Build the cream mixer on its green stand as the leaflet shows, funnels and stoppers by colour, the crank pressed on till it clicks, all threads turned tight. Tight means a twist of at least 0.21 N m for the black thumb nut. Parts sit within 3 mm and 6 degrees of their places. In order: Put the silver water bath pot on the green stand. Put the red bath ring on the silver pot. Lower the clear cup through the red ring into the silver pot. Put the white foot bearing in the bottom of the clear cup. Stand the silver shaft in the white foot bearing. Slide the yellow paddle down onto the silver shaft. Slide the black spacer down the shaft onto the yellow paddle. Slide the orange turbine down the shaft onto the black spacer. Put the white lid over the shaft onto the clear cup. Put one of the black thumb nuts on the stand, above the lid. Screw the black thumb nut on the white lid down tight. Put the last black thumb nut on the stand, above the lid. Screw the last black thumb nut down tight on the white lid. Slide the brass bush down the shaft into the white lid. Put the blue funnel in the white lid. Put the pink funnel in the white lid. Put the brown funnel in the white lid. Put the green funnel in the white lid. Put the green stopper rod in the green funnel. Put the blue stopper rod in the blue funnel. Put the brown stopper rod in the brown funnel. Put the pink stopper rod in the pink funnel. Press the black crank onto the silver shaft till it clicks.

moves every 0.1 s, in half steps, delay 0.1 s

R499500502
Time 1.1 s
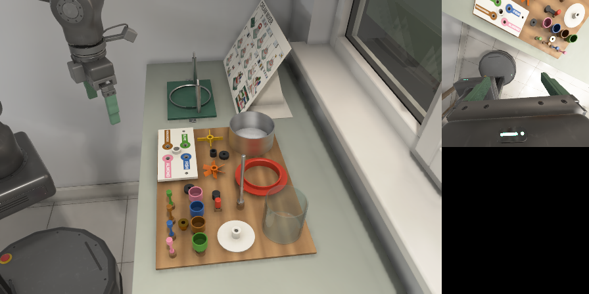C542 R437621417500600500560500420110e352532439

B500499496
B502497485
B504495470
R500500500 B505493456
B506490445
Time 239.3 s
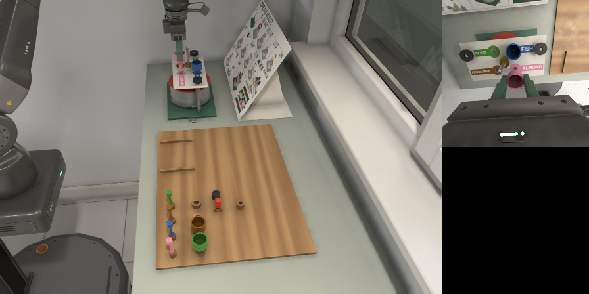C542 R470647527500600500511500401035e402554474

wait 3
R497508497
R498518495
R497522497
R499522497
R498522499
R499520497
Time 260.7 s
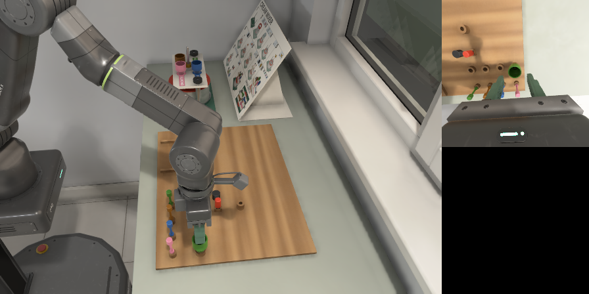C542 R490670371500600500511500401050e424555406

R498500504
hold
R498498504
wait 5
R497512501
R497526501
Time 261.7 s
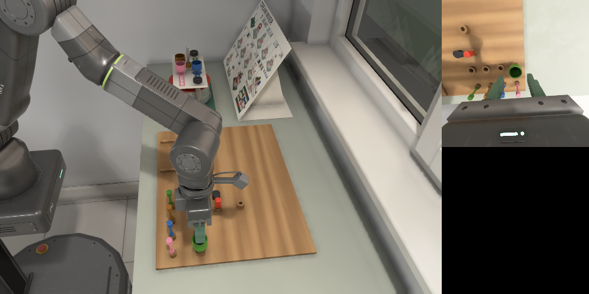C542 R490670372500600500511500401050e424555406

R497544501
R497550501
R497542501
R497528501
R497512501
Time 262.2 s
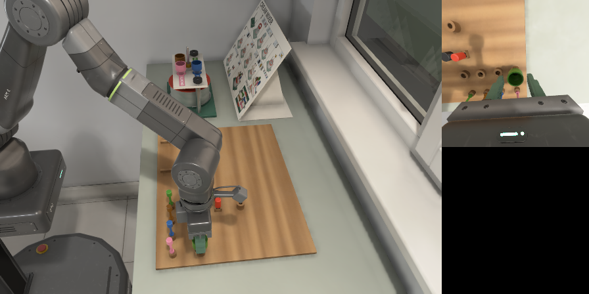C542 R490680372500600500511500401050e429560405

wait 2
R497498501500500500496
hold
R497498501500500500496
hold
R499498502500500500496
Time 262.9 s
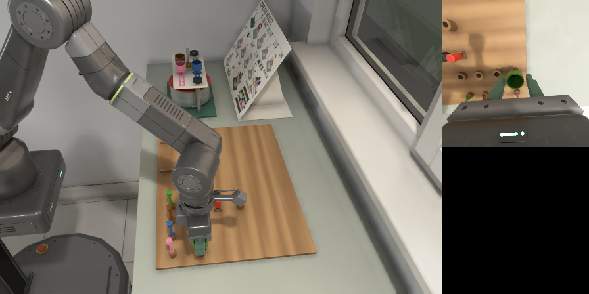C542 R490682371500600500511500401046e430561404

hold
hold
hold
R497498501500500500496
hold
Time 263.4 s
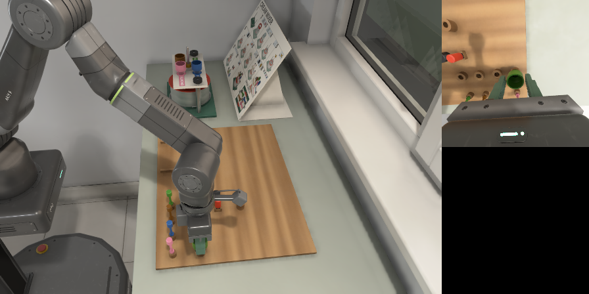C542 R490682372500600500511500401038e430561404

R497498501498500499496
hold
R499498502500500500496
hold
R497498501500500500496
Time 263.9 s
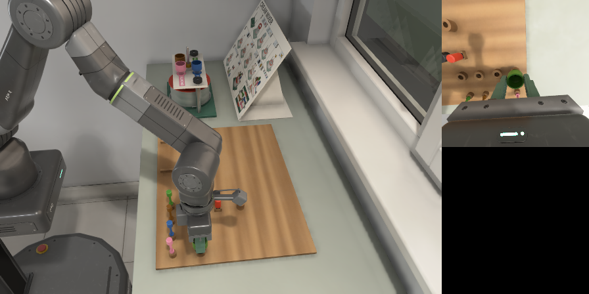C542 R490682372500600500511500401035e430561405

R497498501500500500505
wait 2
R497490501
R498476504
R499456508
R497444518
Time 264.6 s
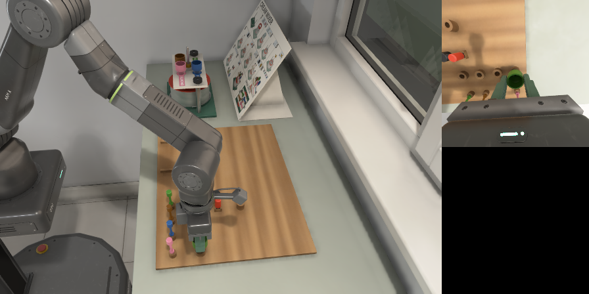C542 R490680372500600500511500401035e429560405

R496442548500496500500
R494450579500492500500
R494456599500490500500
R494460605500490500500
R493464607500488500500
